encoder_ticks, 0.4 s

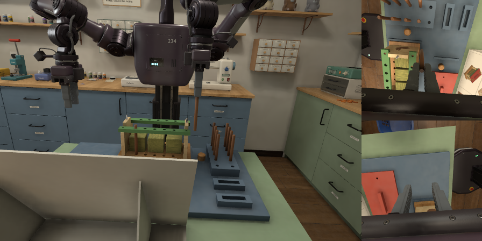R joints 134 51 -129 109 -79 23 51, 460 -276 214, 0 0 -100, -100 0 0, 36. L joints 135 22 -125 92 -74 40 62, 513 135 280, 0 1 -100, 100 0 0, 9. Torso joints 724. Base. Camera 1146 89 409, -94 0 -33, -2 100 5
3568,2630,584,3286,1149,2312,2627,36,3580,2302,624,3094,1205,2501,2754,9,724,0,0,2048

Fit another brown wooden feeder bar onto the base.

3569,2630,584,3286,1148,2313,2627,36,3603,2158,669,3039,1231,2580,2864,0,724,0,0,2048
